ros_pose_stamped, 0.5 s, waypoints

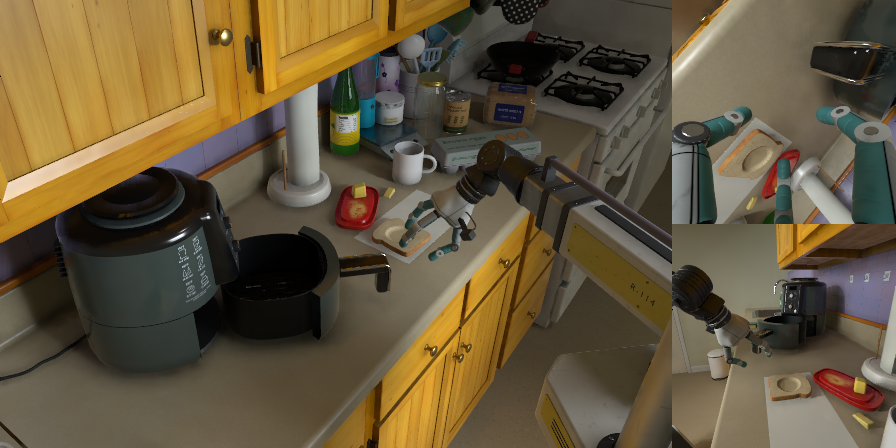R 572 292 86, 9 60 -79, 40 71 59, 83, tips 0 -49 147, 43 25 147, -43 25 147. Camera -451 610 881, 81 -11 -58, -14 -99 0
pose: {position: {x: 0.5721, y: 0.2920, z: 0.0860}, orientation: {x: -0.206, y: -0.924, z: -0.322, w: 0.023}}
gripper: {position: 0.0827}
thumb: {thumb_x: 0.0000, thumb_y: -0.0491, thumb_z: 0.1465}
index: {index_x: 0.0426, index_y: 0.0247, index_z: 0.1465}
middle: {middle_x: -0.0432, middle_y: 0.0246, middle_z: 0.1468}

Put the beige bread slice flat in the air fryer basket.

pose: {position: {x: 0.6502, y: 0.2763, z: 0.0786}, orientation: {x: -0.184, y: -0.937, z: -0.262, w: -0.140}}
gripper: {position: 0.0553}
thumb: {thumb_x: 0.0000, thumb_y: -0.0340, thumb_z: 0.1451}
index: {index_x: 0.0273, index_y: 0.0155, index_z: 0.1446}
middle: {middle_x: -0.0280, middle_y: 0.0162, middle_z: 0.1449}
